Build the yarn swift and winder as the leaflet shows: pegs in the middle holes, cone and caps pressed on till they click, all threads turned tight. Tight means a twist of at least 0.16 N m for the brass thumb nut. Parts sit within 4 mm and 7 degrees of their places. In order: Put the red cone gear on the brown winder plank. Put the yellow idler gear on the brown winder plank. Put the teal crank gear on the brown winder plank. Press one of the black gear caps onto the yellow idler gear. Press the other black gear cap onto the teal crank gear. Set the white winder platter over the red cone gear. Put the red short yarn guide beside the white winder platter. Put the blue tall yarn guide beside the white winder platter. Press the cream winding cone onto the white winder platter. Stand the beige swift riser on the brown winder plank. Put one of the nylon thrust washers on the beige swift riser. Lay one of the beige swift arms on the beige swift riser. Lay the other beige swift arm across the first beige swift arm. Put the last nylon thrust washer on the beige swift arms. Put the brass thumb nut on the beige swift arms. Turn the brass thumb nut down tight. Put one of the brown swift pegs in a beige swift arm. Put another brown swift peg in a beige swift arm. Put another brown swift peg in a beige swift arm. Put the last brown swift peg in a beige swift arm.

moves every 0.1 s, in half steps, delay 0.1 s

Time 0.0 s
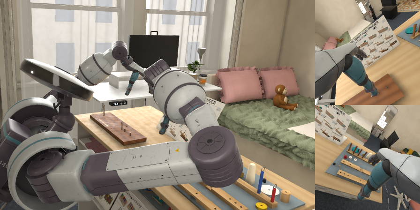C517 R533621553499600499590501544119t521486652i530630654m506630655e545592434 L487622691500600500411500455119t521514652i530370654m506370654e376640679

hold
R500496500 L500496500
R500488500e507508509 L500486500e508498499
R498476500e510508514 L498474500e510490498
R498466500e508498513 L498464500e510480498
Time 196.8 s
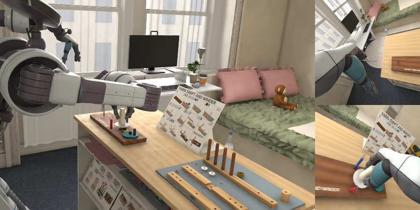C517 R462667709499600500596501528028t521535653i533583654m510583654e499605604 L378597755500600500463500407119t521514652i530370654m506370654e257541695

R500510500
hold
R500506500
hold
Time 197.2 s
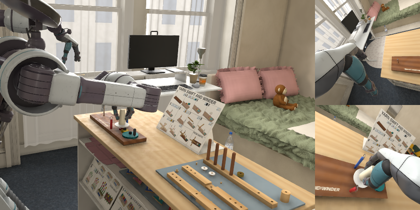C517 R462668709499600500596501528028t521535653i533583654m510583654e499606604 L378597755500600500463500407119t521514652i530370654m506370654e257541695

hold
R500506500t503523494i498488497m499491498
R500510500t504526492i498487496m499490497
R500514500
R500518500t504526492i498486496m500489496
R500522500
R500524500
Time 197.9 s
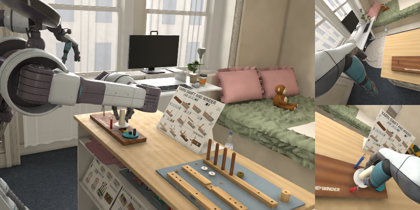C517 R462668709499600501596501528027t521535653i533583654m509582654e498606604 L377597755500600500463500407119t521514652i530370654m506370654e257541695

R500526502t503527491i499488497m499489496e498506500
R500530502e498506500
R500534500
R501502504500500500500
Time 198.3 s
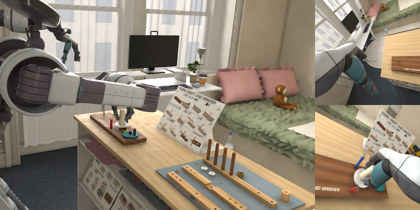C517 R462669709499600501596500528027t521536653i534583654m509583653e498606604 L377597755500600500463500407119t521514652i530370654m506370654e257540696

R502502502498500502500
hold
hold
hold
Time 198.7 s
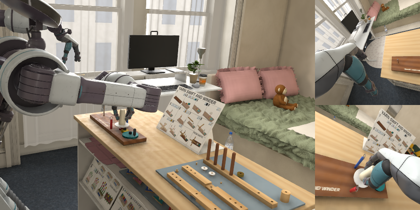C517 R462668709499600500596501528027t521536653i534583654m509583653e499606604 L378597755500600500463500407119t521514652i530370654m506370654e257541695

hold
R502502502500500500500
hold
hold
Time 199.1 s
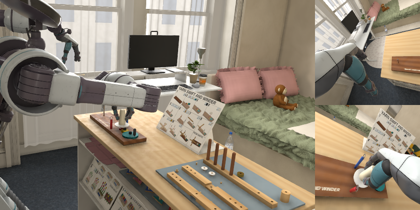C517 R462668709499600501596501528027t521536653i534583654m509583653e498606604 L378597755500600500463500407119t521514652i530370654m506370654e257541695

hold
Rt503525492i498489497
Rt501512497i499494499m500495499
Rt500499500i501500500m500499500
Ri500501500m500501500
R500502500
Rt500501500i500501500m500501500
Rt500500499i500501500m500501500
Ri500501500m500501500
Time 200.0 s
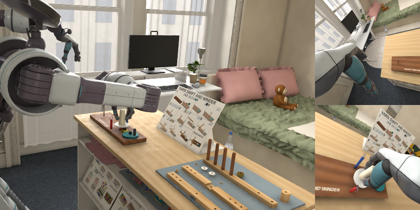C517 R462668709499600500596501528032t521533653i534585654m509585654e499606604 L378597755500600500463500407119t521514652i530370654m506370654e257540695

Ri500501500m500501500
hold
Rt500500501
Rt500499501m500501500
Rt501498501i500501500
Rt500498500
R500488500t500497500m500501500
R500468500t500499500
R500446500t500496500i500503500m500504500
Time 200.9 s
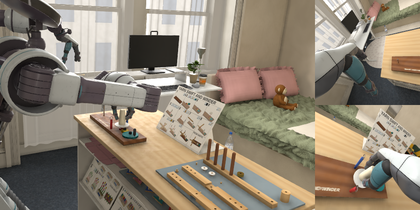C517 R462667709499600500596501528037t521529653i534587654m509587654e499606604 L378597755500600500463500407119t521514652i530370654m506370654e257541695

R502430498i500504500e508462501
R514430488t501496500e516454490
R530440474e528436476
R552464455498502502500e540440452
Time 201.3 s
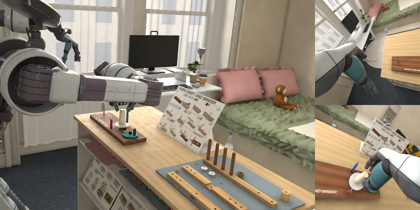C517 R464653707499600501596501528044t521526653i534591654m509590654e501599604 L377597755500600500463500407119t521514652i530370654m506370654e257540695

R570480440498504502500e545462432
R584492430500506502500e548486414
R589500425e547496406
R589500423500504500500e541496403
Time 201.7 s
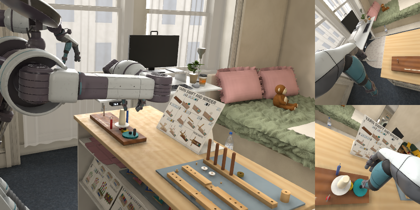C517 R479649695498600500597501525045t522525653i534591654m509590654e510590590 L378597755500600500463500407119t521514652i530370654m506370654e257541695

R587500423498504500500e535494404
R587498424498506500500e531494404
R587502424498506500500e527496403
R589500425500506500500e523494402
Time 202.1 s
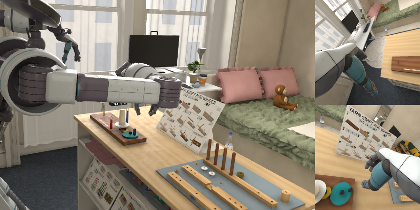C517 R495649681499600500597501522045t522525653i534591654m509590654e518589570 L378597755500600500463500407119t521514652i530370654m506370654e257540695

R591498423e519492402
R589500423500504500500e515494401
R587500423500506500500e509496406
R587500424500506500500e504494410
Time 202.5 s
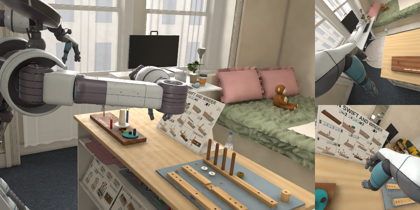C517 R516649663499600500598501519045t522525653i534591654m509590654e522588549 L378597755500600500463500407119t521514652i530370654m506370654e257541695

R587500424500506500500e500502411
R589502425e497512413
R589500423500504500500e495508418
R589500423498506500500e492500422
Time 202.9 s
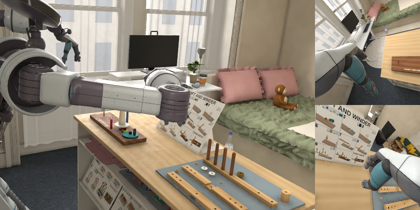C517 R535649647498600500599501515045t522525653i534591654m509590654e523588530 L378598755500600500463500407119t521514652i530370654m506370654e257541695

R587496424500506498500e489494425
R587500424500504498500e487494427
R587502423500504500500e486498431
R589498423500506500500e486496437
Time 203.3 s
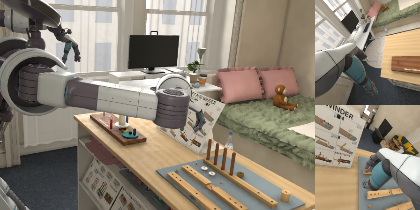C517 R554649631499600500599501512045t522525653i534591654m509590654e521588514 L378597755500600500463500407119t521514652i530370654m506370654e257541695

R589500423e486496445
R589498425500504498500e486496449
R587500424500506498500e485496453
R587500424e486496457
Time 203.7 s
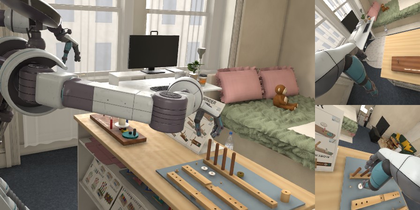C517 R573649615499600500600501508045t522525653i534591654m509590654e518587502 L378597755500600500463500407119t521514652i530370654m506370654e257541695

R587502423500504500500e487498464
R587502423500506500500e489500468
R589498423500506498500e488498472
R587506424500506498500e491502478
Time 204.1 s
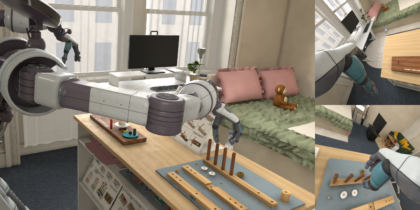C517 R591649599498600500600502504045t522525653i534591654m509590654e515586494 L378597755500600500463500407119t521514652i530370654m506370654e257541695

R587508424e493502483
R582520426500504498500e496506489
R584526428500504498500e497508495
R582540428500506498500e500514502
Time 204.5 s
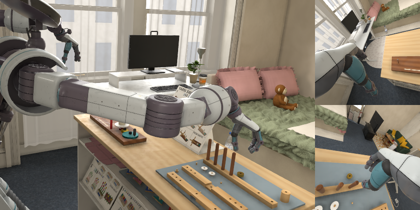C517 R610652583499600500600501501045t522525653i534591654m509590654e514587490 L378597755500600500463500407119t521514652i530370654m506370654e257540695

R582546430e503516509
R580548431500504498500e506518515
R580546431500504498500e509520522
R578546431500506498500e510522528
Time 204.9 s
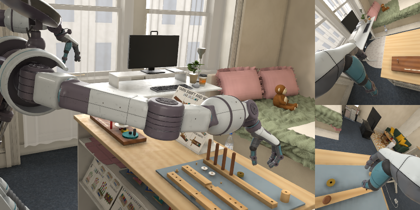C517 R627661568498600500600502498045t522525653i534591654m509590654e514590492 L378597755500600500463500407119t521514652i530370654m506370654e257540695

R580546431e511522536
R570544440498504498500
R556548450498504498500
R539538468
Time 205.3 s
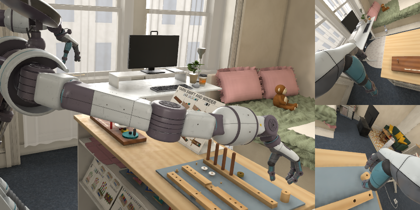C517 R643670554498600500600502495045t522525653i534591654m509590654e517594500 L378597755500600500463500407119t521514652i530370654m506370654e257540695

R521530485
R507516497
R500510500
hold
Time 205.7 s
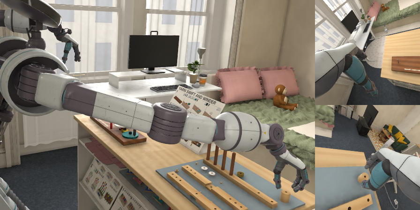C517 R647675551499600500600501494045t522525653i534591654m509590654e518598506 L378597755500600500463500407119t521514652i530370654m506370654e257541695

hold
hold
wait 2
R500502500
R500508500
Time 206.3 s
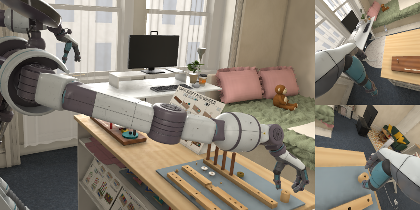C517 R647676551499600500600501494045t522525653i534591654m509590654e518598505 L378597755500600500463500407119t521514652i530370654m506370654e257541695

R498516498
R498526498
R498532498500502500500
R500532500
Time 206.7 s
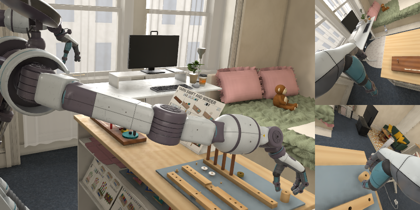C517 R647679550499600500600501494045t522525653i534591654m509590654e518600506 L378597755500600500463500407119t521514652i530370654m506370654e257541695

R500528500
R500518500
hold
hold
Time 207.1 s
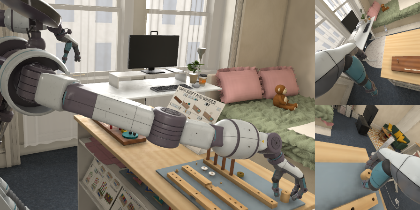C517 R646685550499600500600501493045t522525653i534591654m509590654e518603508 L378597755500600500463500407119t521514652i530370654m506370654e257541695

Rt500502500i500499500
Rt500506500i500496500m500496500
hold
Ri500496500
Rt500503500i500496500m500496500
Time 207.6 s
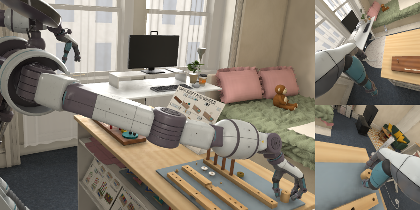C517 R646684550499600500600501493037t522530653i534588654m509587654e518603508 L378597755500600500463500407119t521514652i530370654m506370654e257541695

Rt500503500i500496500
Rt500503500i500496500m500496500
Rt499504500i500495500m500496500
Rt499499500i499500500m500496501
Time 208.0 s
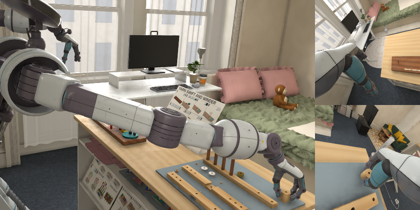C517 R646684550499600500600501493030t522532653i534583655m509583654e518603508 L378597755500600500463500407119t521514652i530370654m506370654e257541695

Rt500501500i499499500m500501500
Rt501507498i499498499m500499499
Rt501511498i500495499m500498499
Rt501508498i500496499
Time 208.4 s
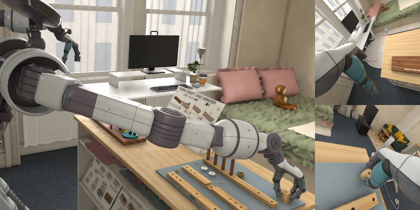C517 R646684550499600500600501493029t522533653i533583655m509582654e518603508 L378597755500600500463500407119t521514652i530370654m506370654e257541695

Rt501508499i500495499m500497499
Ri499495499m500496499
hold
hold
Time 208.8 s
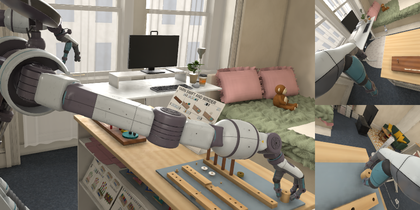C517 R646684550499600500600501493028t522534653i534582655m509582654e518603508 L378597755500600500463500407119t521514652i530370654m506370654e257541695

hold
R500498500
R500490502
R495478503500498500500
R483462516500496500500e496474473
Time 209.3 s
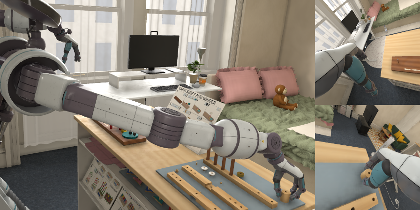C517 R646684551499600500600501494028t522534653i534582655m509582654e518602507 L378597755500600500463500407119t521514652i530370654m506370654e257541695

R469450528500494500500e494468461
R452442545500490500500t500509498e489466452
R438440559500488500500t500510497m500496498e487470451
R431440568502486502500t500511497i499494499m500495498e488472458
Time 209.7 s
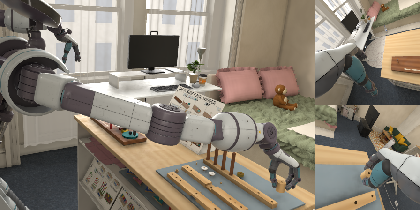C517 R641674556500600500600500498028t522534653i534582655m509582654e516597500 L378597755500600500463500407119t521514652i530370654m506370654e257541695

R428440570502484502500e491474466
R428442570500484502500e492476472
R430438572500484502500e495476481
R428442570499484504500e496480487
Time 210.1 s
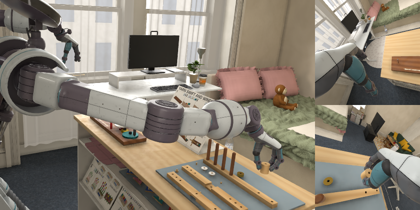C517 R626661571501600500600499509027t522535653i534582655m509582654e514591491 L378597755500600500463500407119t521514652i530370654m506370654e257540695

R428440570502486502500e499480492
R426446571502486502500e499480494
R424456573500484502500
R423468579500482502500
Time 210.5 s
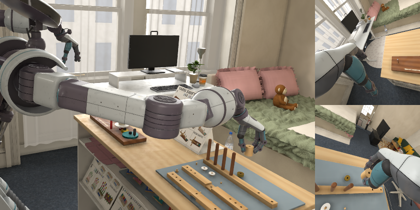C517 R610649585501600500598499519027t522535653i534582655m509582654e513587489 L378598755500600500463500407119t521514652i530370654m506370654e257541695

R421482581500482502500
R418492582500482502500e507496517
R416496582500484502500e509494522
R416498584500482502500e510496526
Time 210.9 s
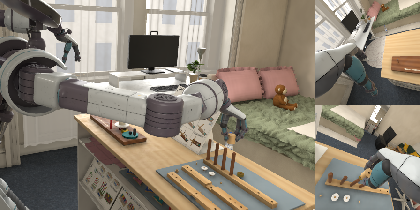C517 R594645602500600500595500531027t522535653i534582655m509582654e514586491 L378597755500600500463500407119t521514652i530370654m506370654e257541695

R416500584500482502500e513502534
R418500582500482502500e513502534
R418500582502482502500e513502536
R419500580502484502500e514502543
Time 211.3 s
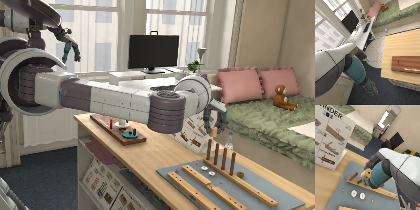C517 R576644619500600499590500543027t522535653i534582655m509582654e517585497 L378597755500600500463500407119t521514652i530370654m506370654e257541695

R416498582500484502500e513502545
R416498582500482500500e514502551
R416498582500482500500e514502553
R416500582500482502500e513502559
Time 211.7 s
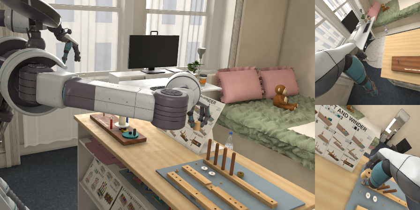C517 R558644636500600500584500554027t522535653i534582655m509582654e519586507 L378597755500600500463500407119t521514652i530370654m506370654e257540695

R416498582500482502500e512502563
R419498580500482500500e510502564
R417500580500482500500e510504568 L500502500
R416498582502484500500e507500572
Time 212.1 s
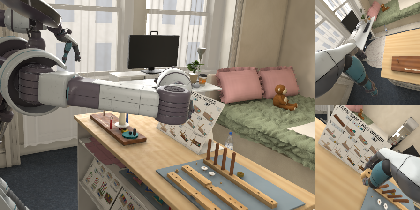C517 R540644653500600499576501565027t522535653i534582655m509582654e522586520 L378597755500600500463500407119t521514652i530370654m506370654e257541695

R416500582502484502500e504502576
R418498582502482500500e502502577
R419498580500482500500e499502581
R417500580500482500500e497504583
